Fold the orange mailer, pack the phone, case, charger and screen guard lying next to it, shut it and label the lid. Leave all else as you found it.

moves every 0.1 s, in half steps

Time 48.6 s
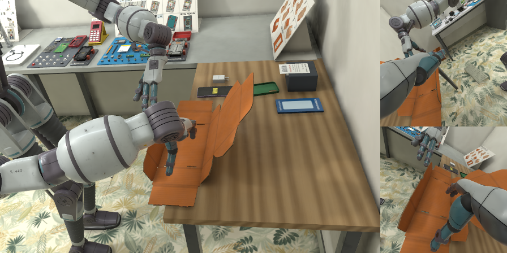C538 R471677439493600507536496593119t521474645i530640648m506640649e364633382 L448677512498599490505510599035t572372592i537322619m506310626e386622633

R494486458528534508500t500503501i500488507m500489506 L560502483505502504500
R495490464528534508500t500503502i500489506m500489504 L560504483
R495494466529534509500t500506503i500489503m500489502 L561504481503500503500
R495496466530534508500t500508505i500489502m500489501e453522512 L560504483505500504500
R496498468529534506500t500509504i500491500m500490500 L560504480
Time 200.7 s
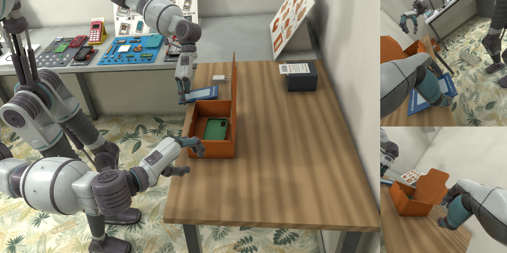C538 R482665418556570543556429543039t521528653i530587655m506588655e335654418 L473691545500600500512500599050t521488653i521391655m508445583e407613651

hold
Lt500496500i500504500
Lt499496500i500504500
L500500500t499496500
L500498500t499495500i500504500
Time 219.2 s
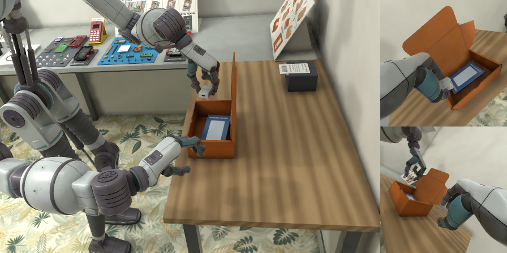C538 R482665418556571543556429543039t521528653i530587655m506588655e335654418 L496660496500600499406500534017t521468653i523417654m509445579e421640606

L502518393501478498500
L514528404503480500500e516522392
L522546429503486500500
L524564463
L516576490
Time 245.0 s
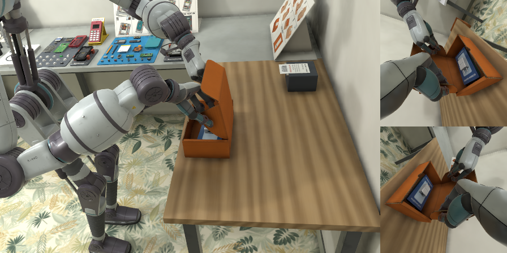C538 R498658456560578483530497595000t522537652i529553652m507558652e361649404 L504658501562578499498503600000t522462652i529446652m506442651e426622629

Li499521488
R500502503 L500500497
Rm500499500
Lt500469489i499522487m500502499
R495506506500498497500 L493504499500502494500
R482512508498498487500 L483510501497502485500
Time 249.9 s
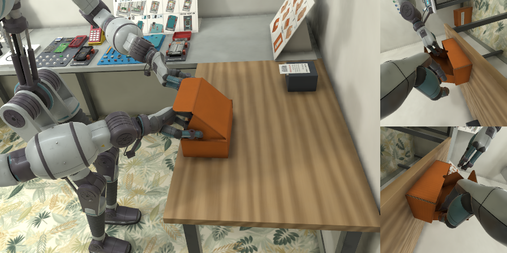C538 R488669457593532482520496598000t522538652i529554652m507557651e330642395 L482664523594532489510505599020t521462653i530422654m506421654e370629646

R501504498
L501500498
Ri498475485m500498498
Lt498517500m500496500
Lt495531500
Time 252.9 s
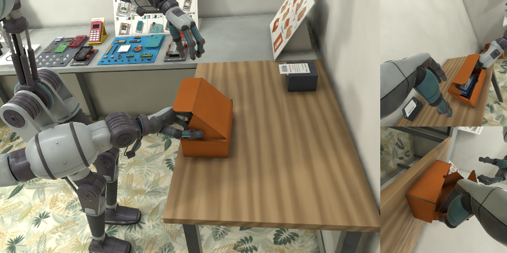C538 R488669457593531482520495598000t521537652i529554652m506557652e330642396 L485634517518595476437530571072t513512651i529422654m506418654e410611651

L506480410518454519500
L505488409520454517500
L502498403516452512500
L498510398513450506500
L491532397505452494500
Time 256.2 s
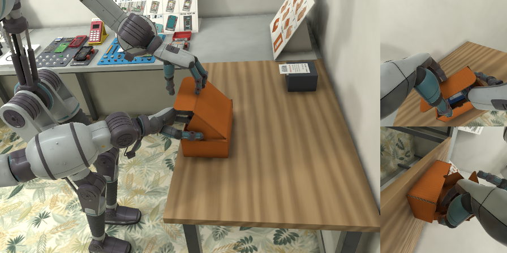C538 R488670457593532482520495598027t522534653i530581654m506581654e330642396 L483647481519598496404520521073t513512651i529419654m506418654e423644592

Li500500501
R485496503 Li501502501
R462488507 Li502505501
R443482511
R436478513e435492520
R439480503 Li501500500
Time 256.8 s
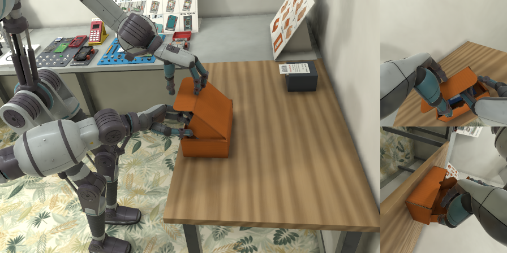C538 R478666459593532482520496598027t522533654i530581654m506581654e320641397 L484647481519598496404520521071t513512651i531424655m506417654e423644593

R443482490m500501500 L498502499i500497499
R454486458 Li498494499
R468494424 Li497492499m500501500
R489494409506502508500 Li497494499
R507492419517504523500 Li498498500
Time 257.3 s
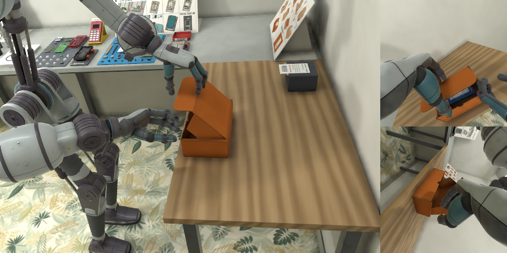C538 R468663447592534483520494598027t522534653i530581654m506582654e312627384 L483647481519598496404520521075t513512651i528416654m506417655e423644593

R521486442525504535500e538462441 Li501503501m500502500
R529486464528504541500e549480458 Li502505501
R532484475530506545500e560490467 Lm500502499
R534484476530506545500e567488465
R535486475532506546500e571484464
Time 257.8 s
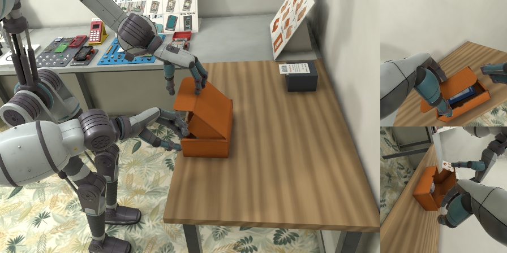C538 R474661437574566492529479593027t522534653i530581654m506582654e325621372 L484647481519598496404520521072t513512651i530420655m506418654e423644593

R535488475533506544500e573482465
R536484473531506543500e574482469 Lm500501500
R535488475530504545500e573488476 Li500501500m500499500
R539488476530504545500 Li501502500m500498501
R542492479532502546500 Li501503500
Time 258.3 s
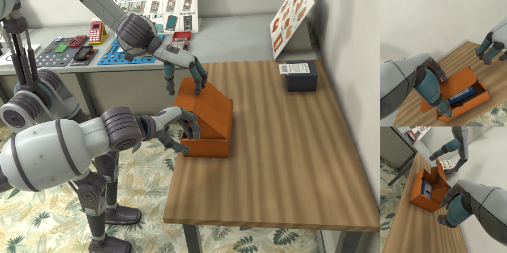C538 R481659431543589511543468584027t522534653i530581654m506582654e343617365 L484647481519598496404520521072t513512651i530420655m506418654e423644592

R550496485529500546500 Li501503499
R561500494527498548500 Li500504499
R576508507522492545500e635540549 Li499504498
R589518522516484543500e655562587
R599524538511478539500e672566620
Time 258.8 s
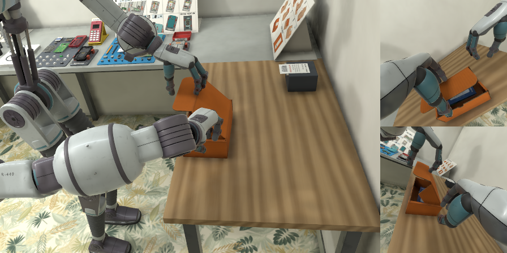C538 R496661432505594533552469580027t522534653i530581654m506582654e374625374 L483647481520598496404520521072t513512651i530423654m506417655e423644592

R603528547510476538500e682538620 Li499501500
R602528554508476536500e679498605 Li499499501
R595532558505478534500 Li500497502
R579534568503482527500 Li501495502
R553540583501488517500 Li502493502
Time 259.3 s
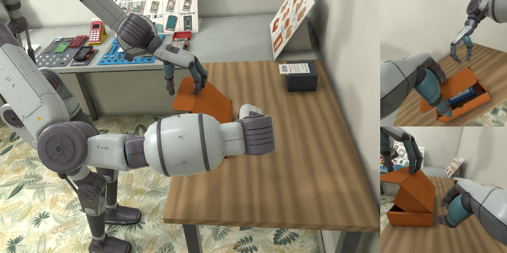C538 R519668446470587539543476587027t522534653i530581654m506582654e417625400 L483647481520598496404520521071t513512651i529423655m506417655e423644593

R529544594499494507500 Li502491502
R515544598 Li502489502
R510542599 Li502488501
R509542600 Li501490500m500502499
R507534580 Li499494500m500505498
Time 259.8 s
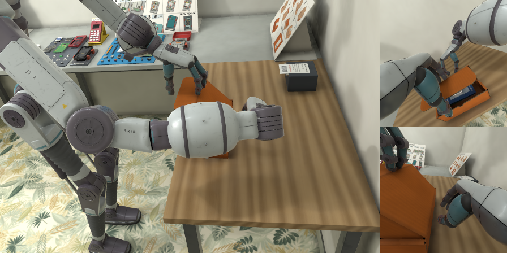C538 R523678471465586538541478588027t522534653i530581654m506582654e425628416 L483647481520598496404520521077t513512651i532413656m506416655e423644593

R503518542 Li498505499m500506498
Li498508499m500506498
Li499508499
R498500499 Li500504500m501504499
Lm501501501
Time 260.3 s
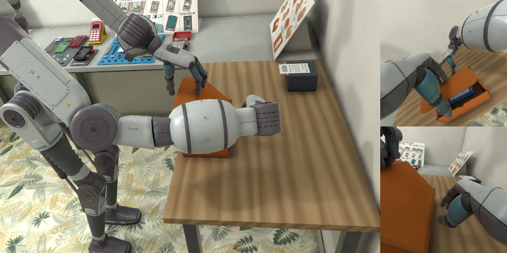C538 R524680476466586538541478588027t522534653i530581654m506582654e425629419 L484647481519598496404520521071t513512651i529420654m506421653e423644593

Lm501498502
R503502500 Lm500495502
Lm499492502
R503502500 Lm498490502
Li500501500m498490502
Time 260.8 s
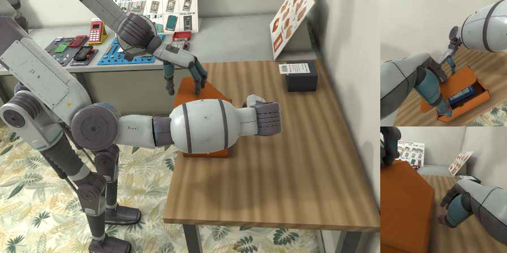C538 R524680476466586538541477588027t522534653i530581654m506582654e426629419 L483647481519598496404520521073t513512651i530420655m506418654e423644593

Li500503499m498490502
Li500504499m500499500
Li500505498m501506498
R493502502 L494508500500500497500m502508498
R486506504 L487514502500500494500
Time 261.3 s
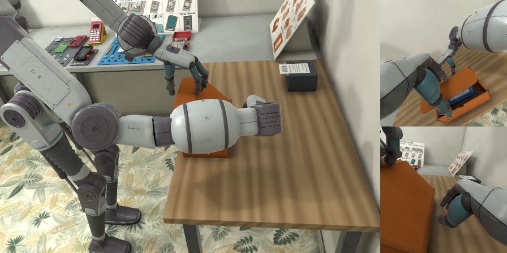C538 R524681476466586538541478588027t522534653i530581654m506582654e426629419 L484647481520598496404521521073t513512651i530422654m505415655e422644593

R480510504500498500500 L482518503498498493500i500502500
R483508504 L483518501498498493500i500500501m500501500
R483508504500498500500 L483520501498498493500i500499502
R483510504 L486522501499500492500i500498502
L490516502500500494500i500498501
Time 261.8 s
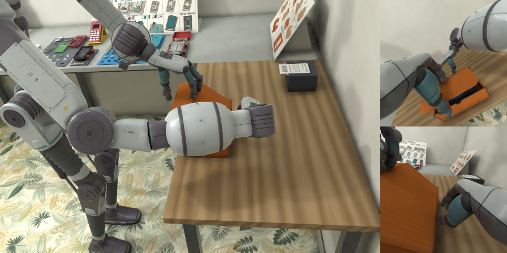C538 R519683477466586537540478589027t522534653i530581654m506582654e422632418 L480652481527596494406527519072t513512651i530422655m506417654e417646596

R497502500 Li500497500e499498507
Li500496499
Li501494499
L501502498i501495499
Li500499499
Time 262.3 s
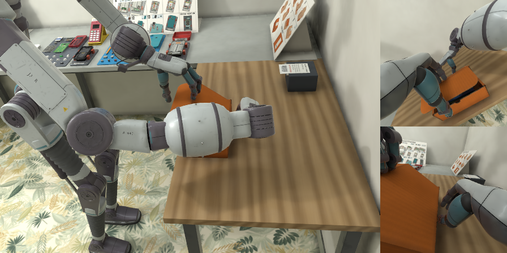C538 R519683477466586537540478589027t521534653i530581654m506582654e421632418 L479653482527596495406528520075t513512651i530416654m506417654e416646597

Li500503500
R498500499 Li499504500m500501500
R498500499 Li500503501
Li499504500m499502500
Li500505500
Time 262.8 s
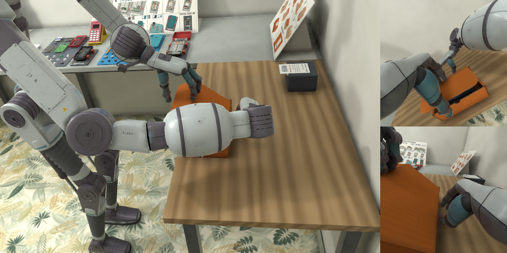C538 R519683477466586537540478589027t521534653i530581654m506582654e421632418 L479653481527596494406528520073t513512651i530420655m506418655e417646597

Li500506500
Li500506500
L506504500500500503500i500504500m501499500
R498500499 L515510497502500507500i500501499
L521512497501500508500i500495499
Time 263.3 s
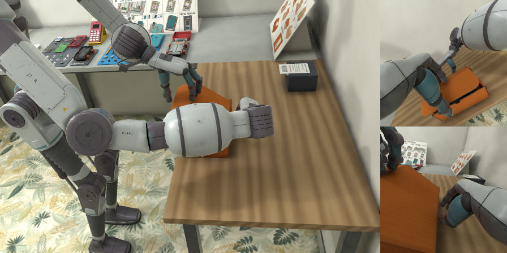C538 R519683477466586537540478589027t521534653i530581654m506582654e421632418 L480653481526596495406526520069t513512651i530427654m506418655e417646596

R500500497 L521514497502500504500i500491500
L514512499498500496500i500491499
L506506500496500486500t500498501i500492500
L500506500496502480500t500494502i500496501
L497504500497502479500i500502501
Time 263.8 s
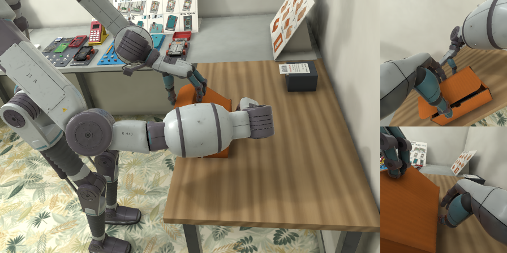C538 R519683477466586537540478589027t521534653i530581654m506582654e421632418 L483655481531595493407531520076t513513651i530414654m506418655e416646597

L500506500496500478500t501493502i500506501e483500522
L500506500496500478500t500494501i500506500m499500500
L502508501494500479500i500506499m499500499
L506510500496500480500i500509498
L511514499496500483500i500511498
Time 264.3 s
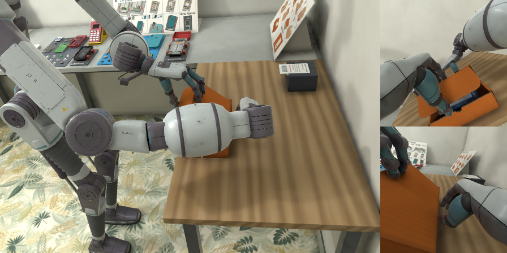C538 R519683477466586537540478589027t521534653i530581654m506582654e421632418 L484656481547588490414548518072t513511651i530419655m505418654e411646602

L518516497498500490500i500512498m501500501
L524520497498500499500
L531520495502500507500t499498501i500498500
L531520495504500514500t499494502i499495500
Rt502500500 L532518493504502520500t499495501i499493500e534490485
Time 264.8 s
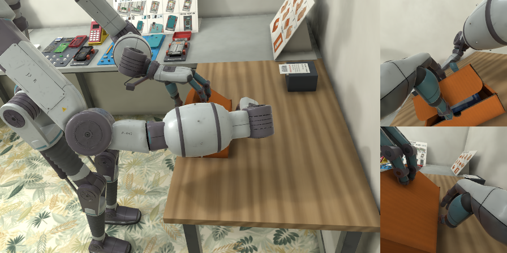C538 R518683477466586537540478589027t521535653i530581654m506582654e421632418 L489660480547588490414548518077t513516650i530420655m506418655e412646601

L529512494506502521500t499495501i498495500e537488485
L527510497506500521500t499495501i499499500e536488483
L524510497504500522500i500504499
Rt502499500 L522510496503500521500
L518508497503500518500t499497501i502506500
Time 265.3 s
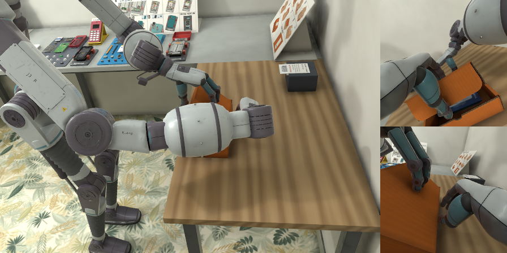C538 R519683477466586537540478589026t521535653i530581654m506582654e421632418 L495663479531595494407531519078t512515650i529417654m506417655e420644596

Lt500492502i502508500m500502499
Lt499495502i502509501m499503499
Lt499495501i501509500
Lt499495501i500511498m499502499
L500506497t500489502i499509497m500499500
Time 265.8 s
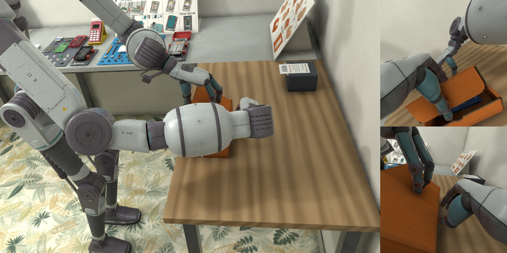C538 R519683477466586537540478589027t521534653i530581654m506582654e421632418 L496663479527596494406527519074t511516649i531423656m505420654e421644595

L500504497502502501500
hold
hold
hold
hold
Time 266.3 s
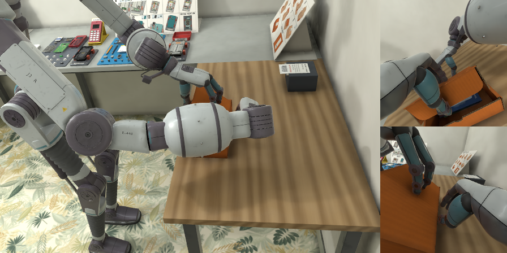C538 R519683477466586537540478589027t522534653i530581654m506582654e421632418 L496663479526596494406527520067t511509651i531424655m505418654e422644595

hold
hold
Rt501499501 L503508500502502507500
L507516498504502514500
L507522498504502517500
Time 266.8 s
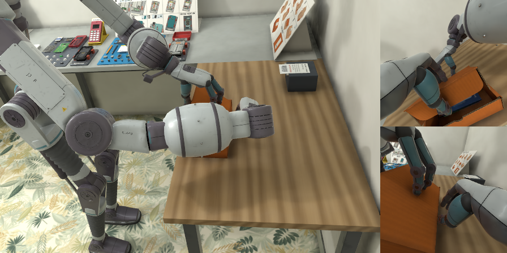C538 R519683477466586537540478589027t521534654i530581654m506582654e421632418 L496664479522597495405523520066t512509651i530427654m505418654e423643594

L503524500504502514500
L497528500502502510500i499488501
L493534502503500508500i498489501
L493536502505500512500i497488501
Rt502499500 L496530502505500515500i498492501m501501502
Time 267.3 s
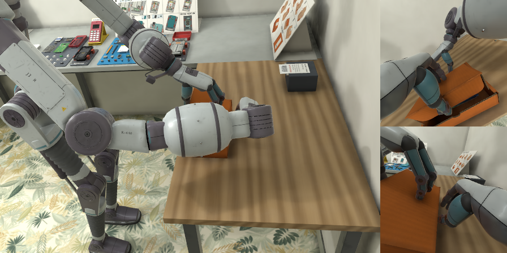C538 R518683477466586537540478589026t521535654i530581654m506582654e421632418 L495667479516599496404517521072t512509651i528416655m505416653e423643593

L499528502i500498501m501504503
Li502505500m502509501
hold
Rt503499500
Li501507499m499503502
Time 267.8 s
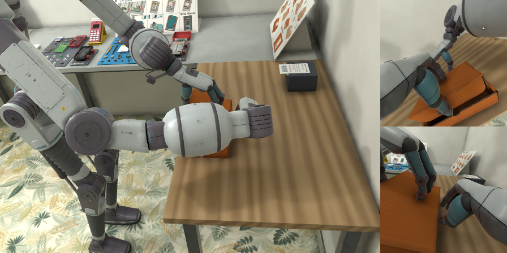C538 R518683477466586537540478589026t521535653i530581654m506582654e421632418 L495668479515599497403516521074t514511651i529416655m507416653e423643593

Rt503498500 Lt497514495i501511498m498504502
Lt497513496m498508502
Lt497512495m498509501
L503508500501500508500t498510494m499505501
Lt498508495m500500501
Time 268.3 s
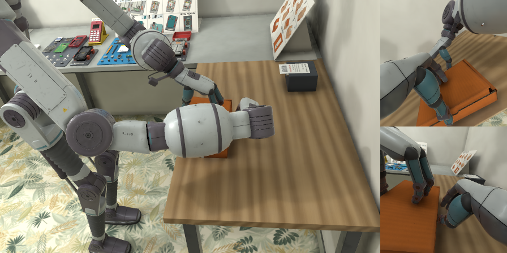C538 R519683477466586537540478589028t523534653i530581654m506582654e421632418 L495671479512599498403512521082t510527645i530426654m504423655e423644592

Lt500502499m502494500
Lt501496503m504491499
Lm504491498
Rt501501500
Lm499501500
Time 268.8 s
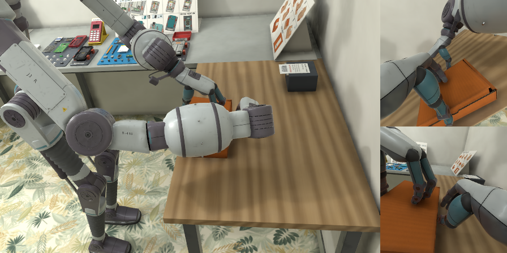C538 R519683477466586537540478589028t522533653i530581654m506582654e421632418 L495671479510599498403510521085t511526646i530427653m509414654e423643592

Rt500501500 Lm497504501
Rt500501501
hold
hold
hold
Rt500497500i500504501m500503501 L497506503
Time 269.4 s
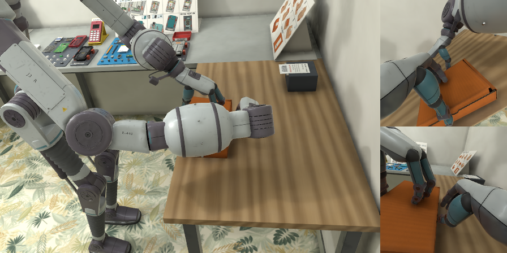C538 R519683477466586537540478589027t522535654i530581654m506582654e421632418 L495671479510599498403510521084t511526646i530427653m506417654e423643592

Rt500494499i500506500m500505500 L496508505500500503500e503496508
Rt499493499i500505500 L496510505e503496508
R503498497t500493500 L498510506e500498506
R514476481500502500500t500495500 L496512505
R527452460t500498500 L495512503
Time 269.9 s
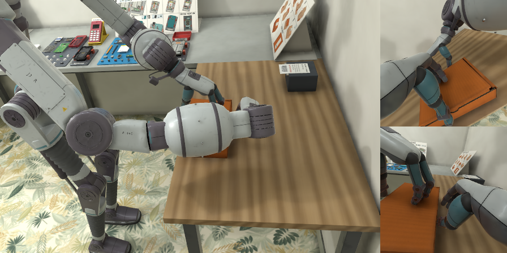C538 R519682476466586537541478589039t521527653i530587654m506587654e422631417 L494672480509600498403510521084t511526646i531426654m506417654e424643594

R521440433500502500500t500501500 L496512502
R501448419t500502500e495478448 L494514500
R486452409500502500500t500502500e480484438 L494514500
R479450411500504497500e472488438 L494512500m500501500
R470448416502508491500t500501500e444500436
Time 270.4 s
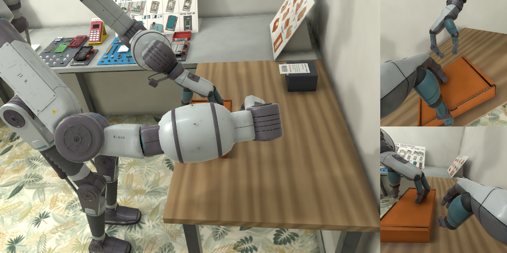C538 R520667456468587538542477588038t521528653i530587654m506587654e420626405 L493673480510600498403510521084t511526646i530426654m506416654e423643594

R455452424502514486500 L497510500m501504500
R439460433501522477500 Lm501505500
R427462444501528469500 L496508502m501506500
R420466455502530467500 L494492500
R421466460503532466500 L494474500m500505500
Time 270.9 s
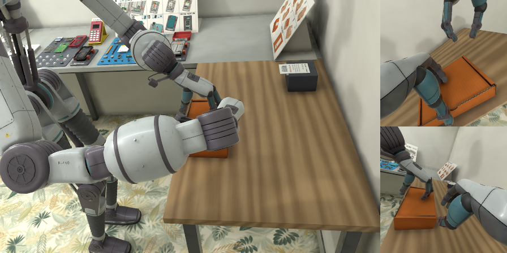C538 R506657440495591541553467579038t522529653i530587654m506587654e389632388 L493673481509600498403510521082t511526646i530427653m507421654e422644594

R424468466503532466500 L501458498t500499500m499500500
R424472466503532466500 L503454500t501497501m499497500
R423474467503530466500 L500456500t501496502m500496500
R427476468502528467500 L500458500502500501500t501495503m500497500e521490494
R452484479500520479500 L498472499
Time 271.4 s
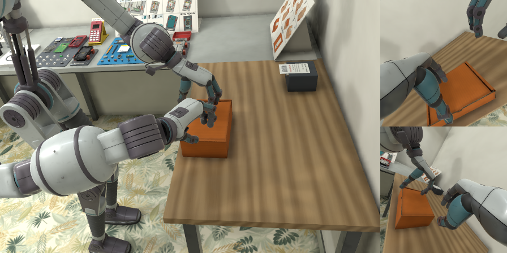C538 R489648431533586539559449563038t522529653i530587654m506587654e349637385 L493662480509600498403509521079t512523647i530427653m506419654e426642593

hold
R501502498
hold
hold
hold
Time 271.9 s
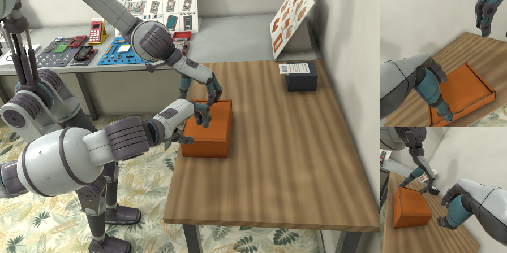C538 R487648430537585537560447560038t522529653i530587654m506587654e344638386 L493661480509600498403509521077t512520648i530427653m506418654e427641592

hold
R497502500 L497500500
hold
hold
hold
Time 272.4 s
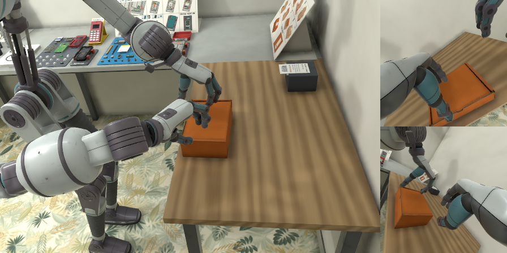C538 R486648430537585537560447560038t522529653i530587654m506587654e344638386 L492661480509600498403509521077t512520648i530427653m506418654e427642592

R505504510496494502500t500503500i500497500m500497500 L506478508500500497500t509485505i499486501m500495500
R510506519490490505500t500505500i500496500m500496500 L516458522498500493500t509482505
R516504524488488508500i500495500m500496500 L537466546495500485500t507481504
R515506526486488509500t500504500i500496500m500496500 L556494567493500478500t503486501e483480581
R513506525488486508500t500507499i500495499m500498500 L567510582491500474500t501489500e473478596
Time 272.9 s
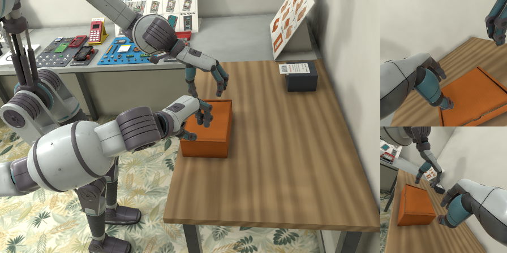C538 R489649434529590533557456570026t522534653i530581654m506582654e351636383 L501655490520598495404521521063t521497654i530413654m506413654e426639601

R513504525486486507500t499500500i500499500m499500500 L568508583490500472500t500490499e467478593
R513504525486486507500t500502500i500498500m500499500 L567512582490500472500t500490500e461480585
R513504525486486507500t501512497i500492498m500495499 L565510580490500472500t500490500e459480578
R513504525488488508500t500501500i500499500m500499500 L567510582491500471500t500489500e460480571
R513508525486488509500t500496501i500503501 L567512582491498471500t500489500e459484562
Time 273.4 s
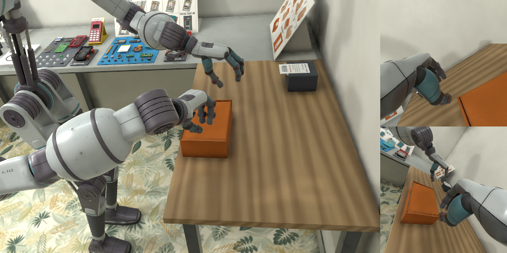C538 R491651440520595525550468580016t522541652i530576654m506579654e363633380 L519657510543590487412544518047t522481653i529413654m506413654e418633621

R513506525488486508500t499492502m500502501 L567512582490500472500t500489500
R514504523486486507500 L568512580490500472500t500494500
R513504525488488508500 L568512580489500470500t500495500
R513504525488488508500 L568514580489498470500t500495499i500504500m500502500e454512513
R513506525488486508500 L568512580491498471500t500499500i500501500m500499500e455520500
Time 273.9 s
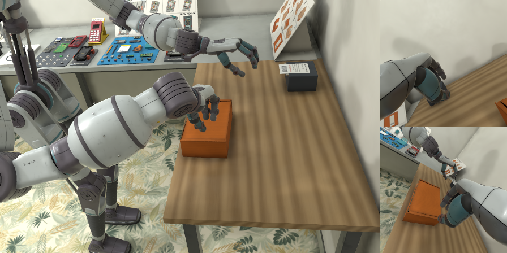C538 R494652446511598516542481589024t521535653i530580655m506580655e376631381 L537659530563575480425565513035t522470653i529415654m506414654e408632630

R515506526486486507500 L570510582491500471500t500499500m500499500e453534481
R515508526486486507500 L568514580490500472500t500501500i500498500m500499500e446554453
R512506523488488508500 L564514576490498472500e442570423
R508502518490492505500 L546512553493498481500e454564418
R505502510495496503500 L525514532496498489500e467548431
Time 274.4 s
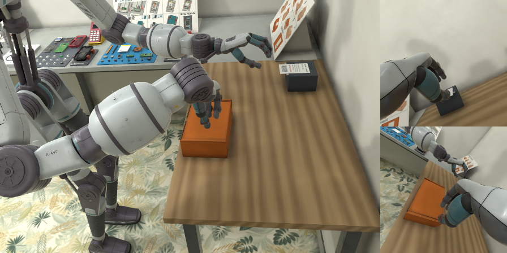C538 R497654451505600507534492594024t521535653i530580655m506580655e388629383 L553661547576560475440579508038t522471653i529413654m506413654e397643620

R503500505496496502500 L517508517498498490500e478536443
R502498504 L514506515e482530445
R500502506497498503500 L516504512498500493500e479538426
R503502505497498503500 L519498511497500492500e475552383
R503504505499496502500 L514510515e469556349
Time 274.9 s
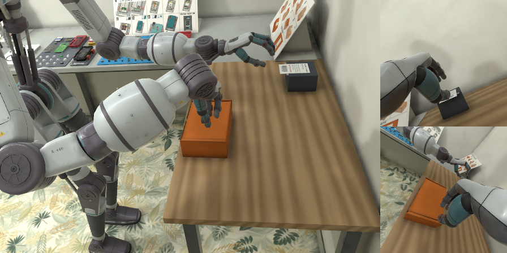C538 R498654453503600504531495595025t521535653i530580655m506580655e391628384 L557662550580555474445583506038t522471653i529413654m506413654e392653602

R505502504497496500500 L511516518e478544354
R502500504 L511514518500498497500e493526377
R504502511495494503500 L519538511500498497500e512514389
R510506519489490506500 L528568508498498496500e527504386
R511506518 L524568503
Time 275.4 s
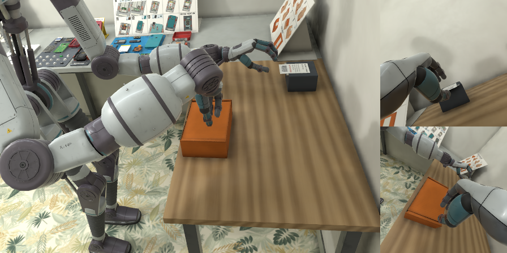C538 R499655455500600499526501597025t521535653i530580655m506580655e396627386 L561672553581552474447585505038t522471653i529413654m506413654e392659570

R508502509495496503500 L516534500
L504504501
hold
hold
L516506500t500498500i500502500m500502500
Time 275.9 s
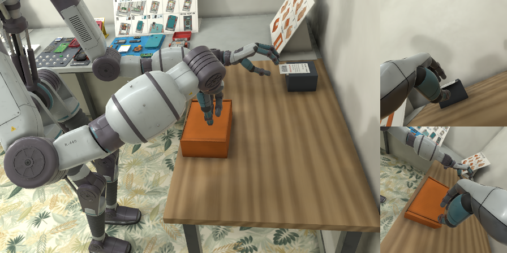C538 R499655456499600498525502597025t521535653i530580655m506580655e398627387 L562674553581552474447585505038t522471653i529413654m506413654e394659565

L535512499t500496500i500504500m500505500
L541510499t500496500i500504500
L537504497t500496500i500505500m500505500
L530500499t500497500i500505500m500505500
L528498498t499497500i500505500m500505500
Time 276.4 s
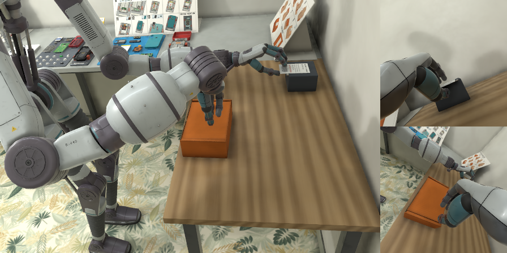C538 R499655456499600498525502597025t521535653i530580655m506580655e399627387 L572676553581552474447585505025t522466653i529420655m506421655e403656562

L517502499t499497500i500505500m500505500
Lt500497500i500505500m500505500
L500502500t500496500i500505500m500505500
Lt500496500i500505500m500505500
L500498500t500496500i500505500m500505500
